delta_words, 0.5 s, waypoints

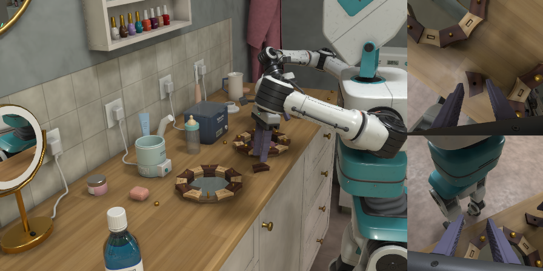R 310 582 1516, 31 76 -57, -88 0 -47, 47. L 164 658 1347, -13 99 -4, -29 0 96, 46. Base. Camera 715, -2 39 92, 100 5 0

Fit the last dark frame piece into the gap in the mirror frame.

R right 0 L left 2 down 42 near 1 cw 1 B500500500
